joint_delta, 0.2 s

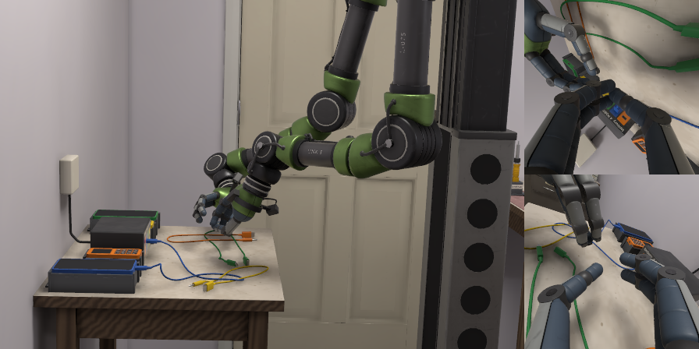R joints 24 6 59 44 -109 -60, 447 -158 901, 38 90 -21, 84 -23 50, 21, tips 0 -20 146, 12 19 147, -12 19 146. L joints -46 -8 95 -19 -71 -20, 422 -91 906, 52 -59 -62, 2 74 -68, 0, tips 0 5 145, 12 -4 146, -12 -4 146. Torso joints 788. Base. Camera 393 1727 1347, -4 -98 -17, -100 3 3

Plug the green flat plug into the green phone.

R485486511509512508499t500500500i500500500m500500500 L591470488599695276500t500497499i500502499m500502499 B500500500
